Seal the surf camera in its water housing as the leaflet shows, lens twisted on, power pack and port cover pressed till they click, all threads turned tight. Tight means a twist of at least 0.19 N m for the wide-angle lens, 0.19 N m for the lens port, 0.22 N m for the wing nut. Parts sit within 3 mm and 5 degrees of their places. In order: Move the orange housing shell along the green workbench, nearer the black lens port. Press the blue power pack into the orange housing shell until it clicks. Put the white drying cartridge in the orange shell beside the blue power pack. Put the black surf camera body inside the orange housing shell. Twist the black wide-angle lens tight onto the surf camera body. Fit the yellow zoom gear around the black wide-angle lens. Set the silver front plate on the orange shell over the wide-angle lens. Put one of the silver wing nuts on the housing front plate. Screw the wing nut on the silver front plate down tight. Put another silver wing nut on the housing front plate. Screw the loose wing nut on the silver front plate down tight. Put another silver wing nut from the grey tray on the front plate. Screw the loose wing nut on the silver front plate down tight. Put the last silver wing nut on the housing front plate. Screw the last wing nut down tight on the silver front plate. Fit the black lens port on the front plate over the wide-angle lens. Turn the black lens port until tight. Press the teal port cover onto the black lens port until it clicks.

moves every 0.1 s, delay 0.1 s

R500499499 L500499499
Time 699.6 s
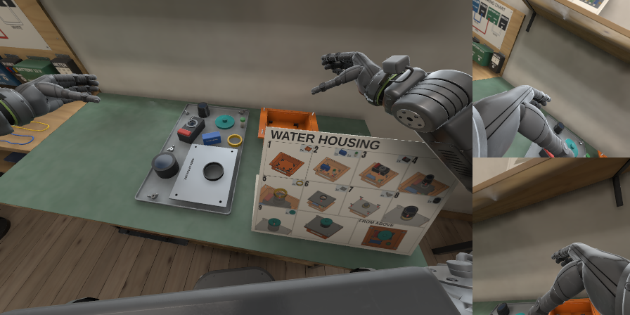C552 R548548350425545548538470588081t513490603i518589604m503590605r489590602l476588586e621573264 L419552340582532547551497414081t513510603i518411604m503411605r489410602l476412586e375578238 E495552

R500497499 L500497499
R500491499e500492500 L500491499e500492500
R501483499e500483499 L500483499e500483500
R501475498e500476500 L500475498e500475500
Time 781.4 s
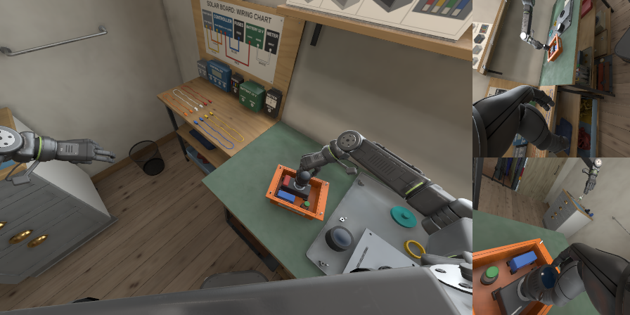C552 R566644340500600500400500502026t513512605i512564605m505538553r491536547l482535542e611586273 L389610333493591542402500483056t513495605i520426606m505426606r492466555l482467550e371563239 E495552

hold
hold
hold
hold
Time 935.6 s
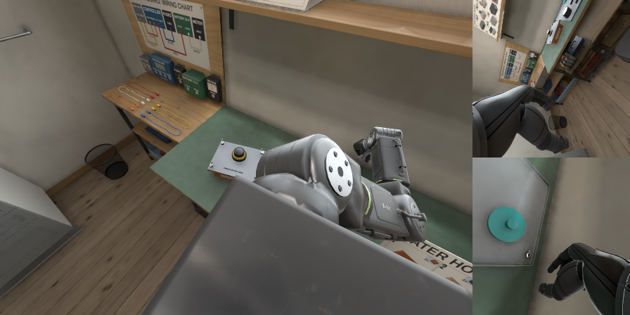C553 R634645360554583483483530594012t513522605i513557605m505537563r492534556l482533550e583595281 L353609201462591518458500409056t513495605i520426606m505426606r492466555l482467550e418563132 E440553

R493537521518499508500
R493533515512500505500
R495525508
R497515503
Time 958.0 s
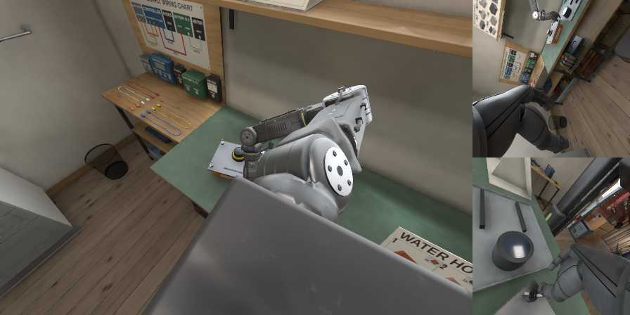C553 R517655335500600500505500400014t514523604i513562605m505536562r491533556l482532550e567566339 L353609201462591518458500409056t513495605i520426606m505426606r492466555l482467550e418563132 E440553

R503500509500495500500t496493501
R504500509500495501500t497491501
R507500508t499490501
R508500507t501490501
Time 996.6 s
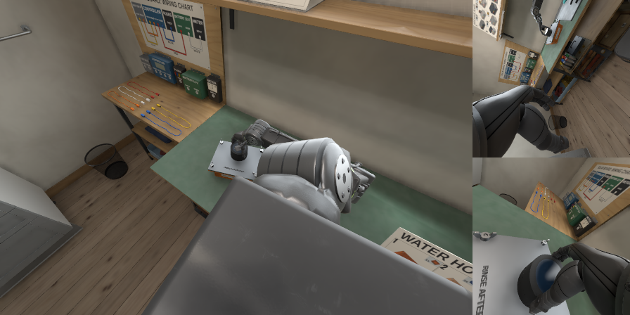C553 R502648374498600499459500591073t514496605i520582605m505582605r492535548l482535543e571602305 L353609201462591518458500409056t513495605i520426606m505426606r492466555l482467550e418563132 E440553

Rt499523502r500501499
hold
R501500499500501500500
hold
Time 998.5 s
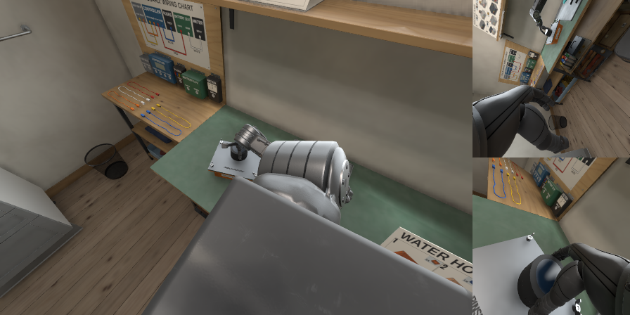C553 R502648374498600500492499600081t513490603i519589604m505590605r492533555l482533549e563611301 L353609201462591518458500409056t513495605i520426606m505426606r492466555l482467550e418563132 E440553

Rl500500501
R501499500500497500500
R502495500500480500500
R502491500500461500500
R502492500500448500500
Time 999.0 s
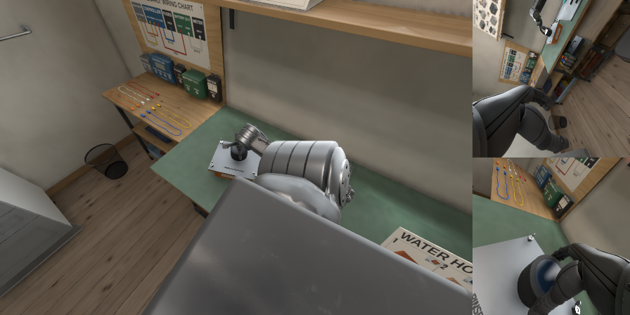C553 R502648374498600500489499599081t513489603i520589604m505590605r492533555l482533550e565609302 L353609201462591518458500409056t513495605i520426606m505426606r492466555l482467550e418563132 E440553

R501495500500443501500
R501497500500442501500e525436543
R500498501500443501500e509452539
R500498502500443502500
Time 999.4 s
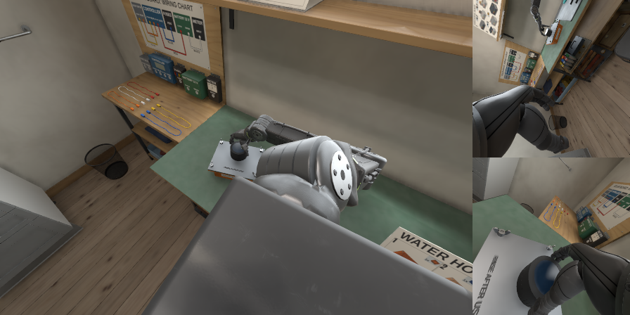C553 R502646374500600499425500566081t513489603i520589604m505590605r492533555l482533550e578589314 L353609201462591518458500409056t513495605i520426606m505426606r492466555l482467550e418563132 E440553

R500498502500443502500
R500498501500442502500
R500499500499442502500
R499501499499442501500e465493538
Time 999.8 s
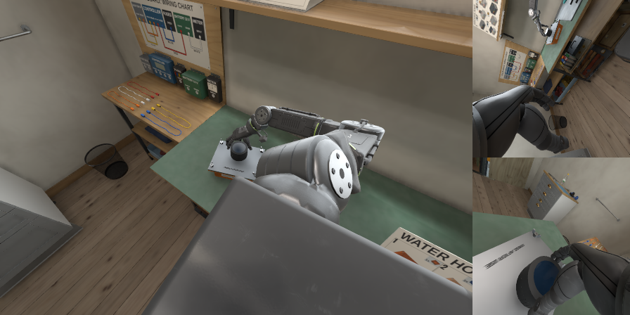C553 R503646374500600499400500501081t513489603i520589604m505590605r492533555l482533550e574581326 L353609201462591518458500409056t513495605i520426606m505426606r492466555l482467550e418563132 E440553

R499503500500445501500e463483540
R501504500500462501500e472482531
R502503501t500503501i500493502m500497500e485486517
Rt500505501i500491501m500495500
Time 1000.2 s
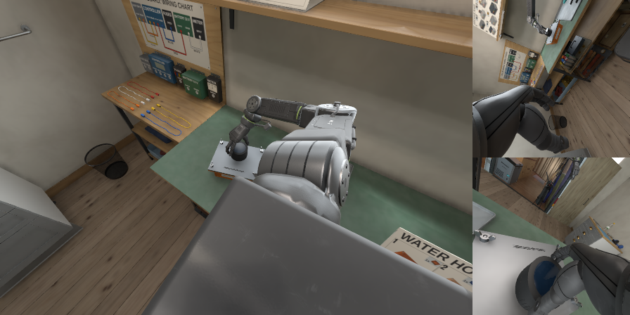C553 R502648374500600498421499439081t513489603i520589604m505590605r492533555l482533550e563577338 L353609201462591518458500409056t513495605i520426606m505426606r492466555l482467550e418563132 E440553

R502500499
Rt500504501i501500500m500495500
Rt500501500m500495500
Rm500495500
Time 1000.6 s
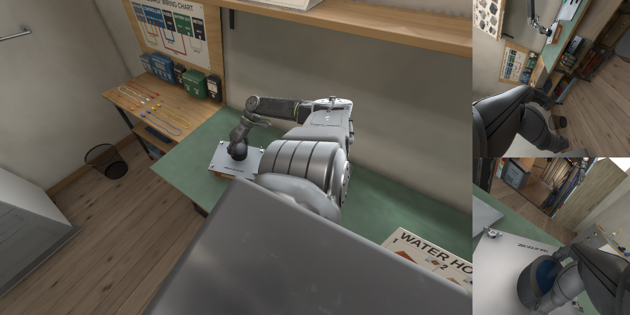C553 R502648374500600498423498436078t513494604i520584605m505584605r492533555l482533550e561575340 L353609201462591518458500409056t513495605i520426606m505426606r492466555l482467550e418563132 E440553

Rt500502501i500497501m500499500
Rt500512502i499492501m500496500r500500499l500500499
Rt500522502i499488501m500491500r500500497l500500498
Rt501528501i499486501m500487500l501500498
R501500500500503500500l501500498
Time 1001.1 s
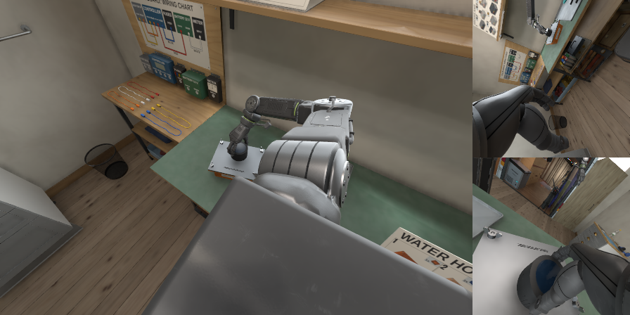C553 R502648374500600498423498436074t513496605i520582605m505583605r492533555l482533549e561575340 L353609201462591518458500409056t513495605i520426606m505426606r492466555l482467550e418563132 E440553

R500500499500520500500i499486502m500486500r500500498l501501498
R500500499500539499500r500500498l500500498
R501500499500552499500r500500498l500500498
R502500499500557500500e534505467
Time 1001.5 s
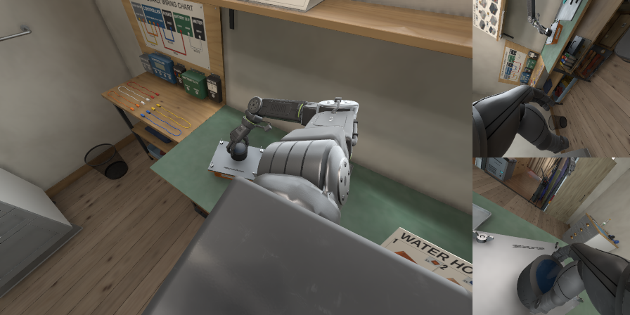C553 R502648374500600498411499454072t513497605i521582605m505582605r492533552l483534547e566575337 L353609201462591518458500409056t513495605i520426606m505426606r492466555l482467550e418563132 E440553

R501500499500558500500r500500498l500500498e530519459
R501500499500558500500e523530455
R501500499500558500500e513539453
R501500499501558500500r500501498l500501499
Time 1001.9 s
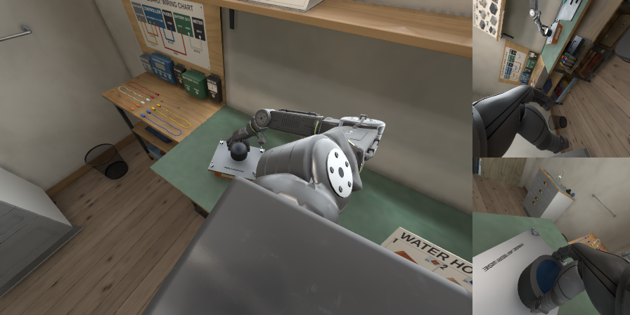C553 R502648374499600497401500515072t512497605i520582605m505582605r492533550l482533545e576580324 L353609201462591518458500409056t513495605i520426606m505426606r492466555l482467550e418563132 E440553

R501500500501558499500
R501500500501558499500
R501500500500559499500e464556465
R501500500500556500500i498485501r499501499l500501499
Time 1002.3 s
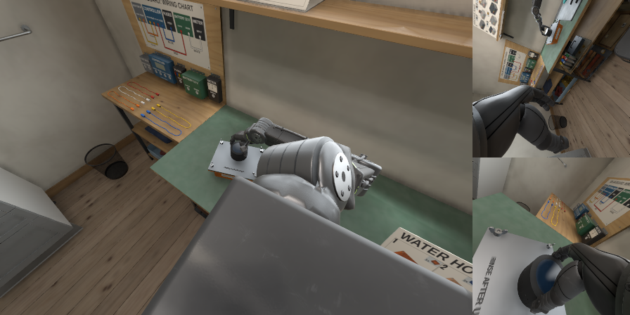C553 R502648374498600499443499582072t513498605i521583605m505583605r492534548l482534544e574598307 L353609201462591518458500409056t513495605i520426606m505426606r492466555l482467550e418563132 E440553

R501499499500539500500
hold
hold
hold
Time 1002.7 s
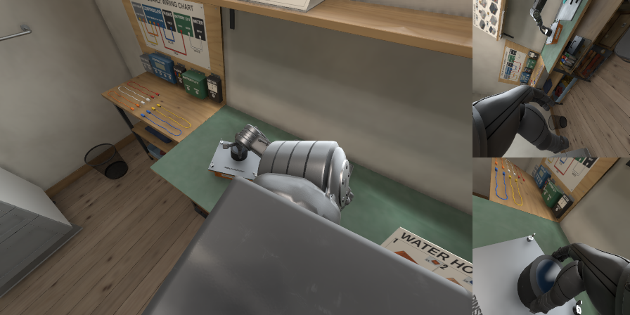C553 R503648374497600501491499600072t513497605i521582605m505582605r491535547l482535543e563611300 L353610201462591518458500409056t513495605i520426606m505426606r492466555l482467550e419563132 E440553

hold
Rt500518501i498489501m500490500r500501500
Rt500506501i499496501m500496500
Rt500499500i500501500m500501500r500499500
Rt500499500i500501500m500501500r500499500
Rt500498500i500501500m500502500
Rt500498500i500501500m500502500
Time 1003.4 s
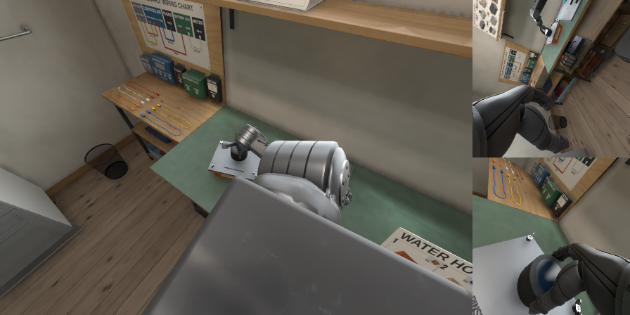C553 R502648374498600501491499600077t514495605i521585605m505585605r492535547l482535543e563611300 L353609201462591518458500409056t513495605i520426606m505426606r492466555l482467550e418563132 E440553

Rt500495499i500505499m500505500r500500501l500499501
R501500500t499496499i499505499r500500503
Rr500501504l500498504
Rt499498499i499500500r500499505l500499503
R501499500500497500500l501499505
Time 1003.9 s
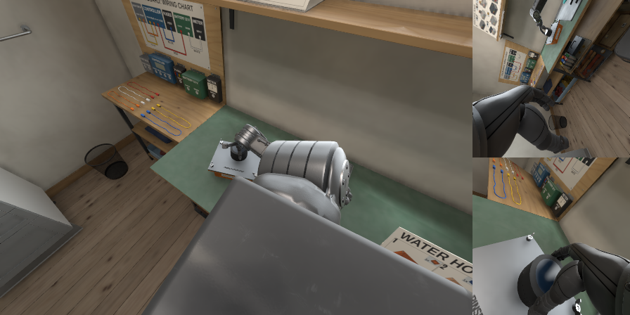C553 R502648374498600501491499600081t513490604i520591604m505590605r492535550l481534545e562611300 L353609201462591518458500409056t513495605i520426606m505426606r492466555l482467550e418563132 E440553

R501495500500480500500r500500502
R502491500500461500500r500500502l501499503
R502492500500448500500
R502495500500443501500r500500502l500500501
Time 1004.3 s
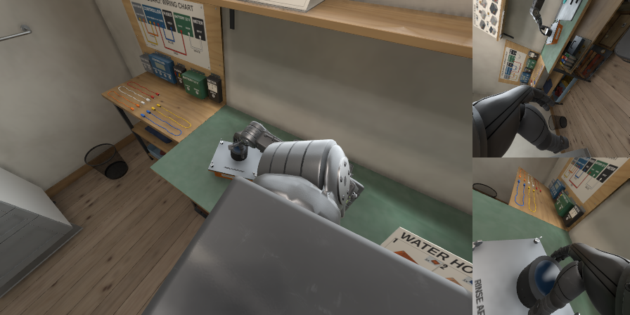C553 R503647374499600500462500592081t513490603i520589604m505590605r492534554l482533549e568606303 L353610201462591518458501409056t513495605i520426606m505426606r492466555l482467550e419563132 E440553

R501498500500443501500
R501499501500443501500r500500501e510451540
R500499502500443501500e495473533
R500498502500443502500
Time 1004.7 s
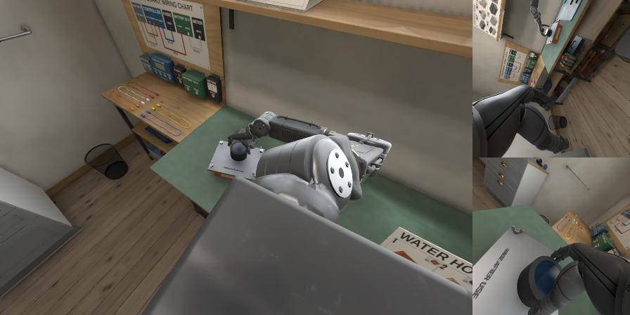C553 R502646374500600499410501544081t513490603i520589604m505590605r492534555l482533550e578585317 L353609201462591518458500409056t513495605i520426606m505426606r492466555l482467550e418563132 E440553

R500498500500442502500
R500498500499442502500e472492536
R500501499499442501500e467486541
R500503500500445501500e464478543
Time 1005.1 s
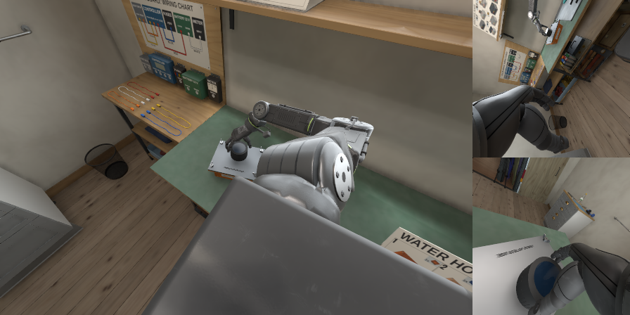C553 R502647374500600498404499473081t513490603i520589604m505590605r492534555l482533550e571582328 L353609201462591518458500409056t513495605i520426606m505426606r492466555l482467550e418563132 E440553

R501504501500462501500e472479532
R502503501t500508501i500493501m500497500e484485518
Rt500510501i500491501m500495500
Rt500509501i500492501m500495500
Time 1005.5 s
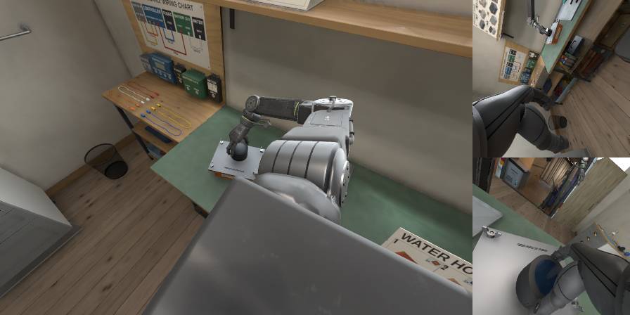C553 R502648374500600498423499436081t513493604i520586605m505588605r492534555l482533550e562575340 L353609200462591518458500409056t513495605i520426606m505426606r492466555l482467550e419563132 E440553

Rt500502501i500498501m500495500
Ri500499501m500495500
Rm500495500
Rt500506501i500497500m500499500
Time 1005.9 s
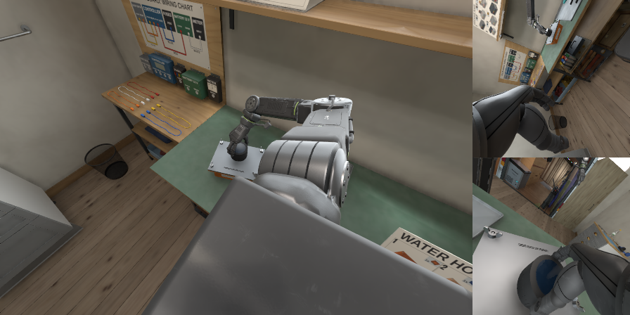C553 R502648374500600498423498436076t512494604i520583605m505583605r492534555l482533550e561575340 L353609201462591518458500409056t513495605i520426606m505426606r492466555l482467550e418563132 E440553

Rt500517502i500493501m500495500r500500499l500500499
Rt501527501i499489501m500491500r500500497l500500498
Rt501529500i499487502m500488500l501500498
R500500499500503500500t502528500m500487500l501500498
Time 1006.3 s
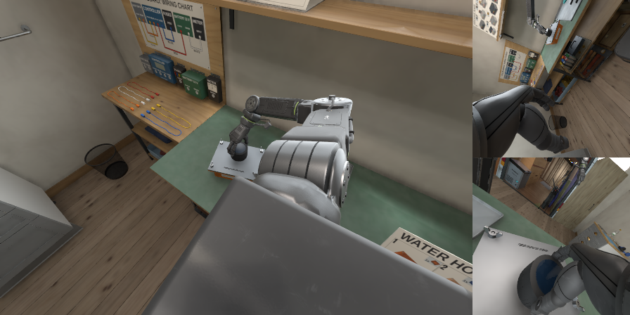C553 R502648374500600498423499436073t512497605i520582605m505582605r492534553l482533549e561575340 L353609201462591518458500409056t513495605i520426606m505426606r492466555l482467550e418563132 E440553

R500500499500520500500i499486502r500500498l501501498
R500500498500539500500r500500498
R501500498500552500500r500500498l500500498
R502500499500557500500e535505467
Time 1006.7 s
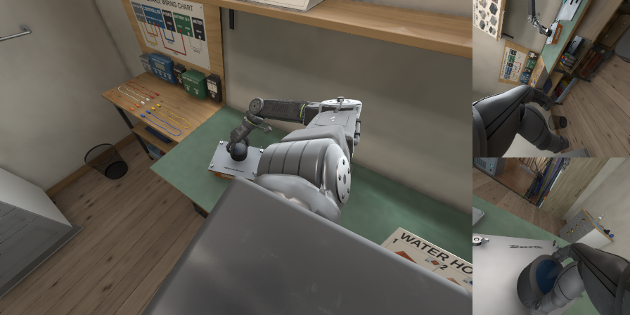C553 R502648374500600498408499462072t512497604i520582606m505582605r492534551l483534546e565574338 L353609201462591518458500409056t513495605i520426606m505426606r492466555l482467550e418563132 E440553

R501500499500558500500i499487501r500500498l500500498e531517460
R501500499500558500500e524531454
R501500499500558500500e514538454
R501500499501558500500t504527500r500501498l500501499
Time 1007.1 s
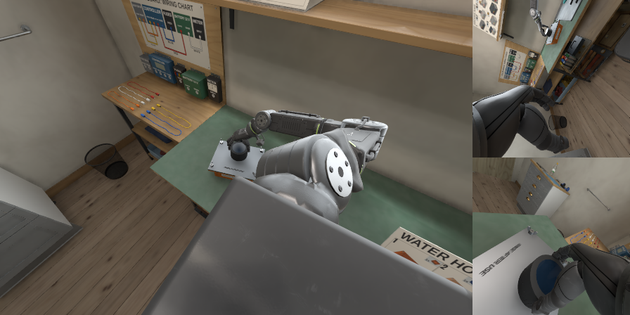C553 R502648374499600498405500532072t511497604i520582605m505582605r492534549l482534544e577579325 L353609201462591518458500409056t513495605i520426606m505426606r492466555l482467550e418563132 E440553

R501500500501559500500
R500500500501559500500e477558458
R500500500501559500500
R500500500500556500500
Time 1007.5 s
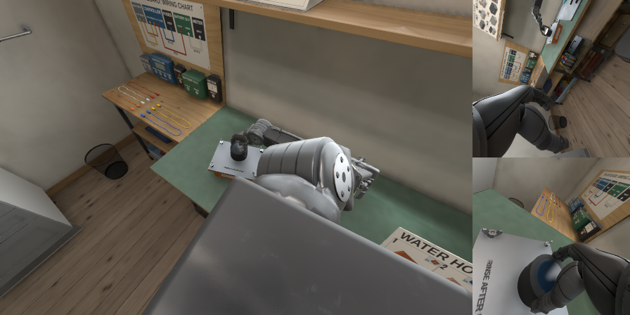C553 R502648374498600499450500587072t513498605i520583605m505583605r492535548l482534544e575597308 L353609201462591518458500409056t513495605i520426606m505426606r492466555l482467550e418563132 E440553

R500500500500539500500t501526500r499501499l500501499
hold
R501500500
hold
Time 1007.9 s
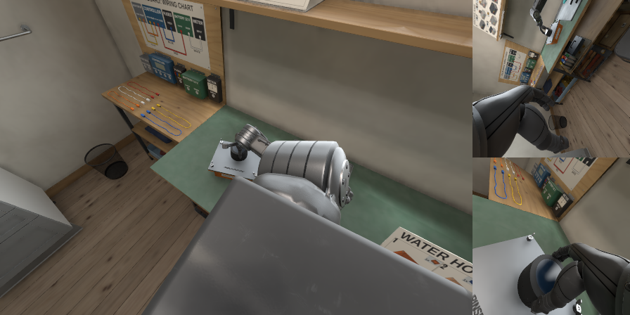C553 R502648374498600500491499600072t512498605i520583605m505583605r491535547l482535543e563611301 L353609201462591518458500409056t513495605i520426606m505426606r492466555l482467550e419563132 E440553

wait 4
R502500501
hold
hold
Rt501520501i498489502m500490500
Rt500507501i499496501m500497500
